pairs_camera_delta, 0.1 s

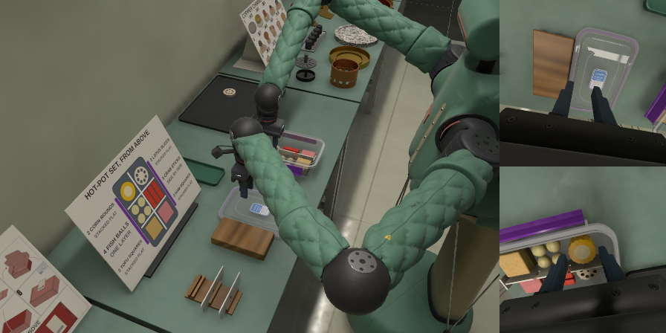R 58 -68 1534, 0 74 67, -93 -25 28, 51. L -8 68 1275, 0 74 67, 39 -62 68, 30. Base. Camera 1863, 0 -74 -67

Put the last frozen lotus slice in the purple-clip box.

R: position x=-2 y=-36 z=-22 rotation rx=+0.0 ry=+0.0 rz=+0.0 grip=+21 | L: position x=+0 y=+0 z=+0 | base forward=+0 left=+0 turn_left=+0.0
